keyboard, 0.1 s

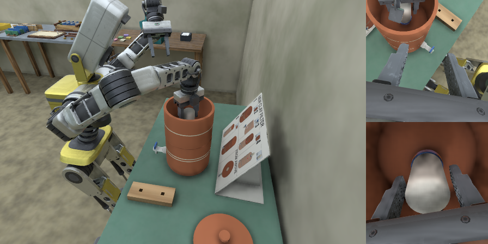R 27 509 712, 0 100 1, 82 -1 57, 60. L -87 301 854, 16 78 -60, -97 0 -25, 50. Base. Camera 1585, 1 60 80, 100 -1 0

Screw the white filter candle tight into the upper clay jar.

R> a1 q11
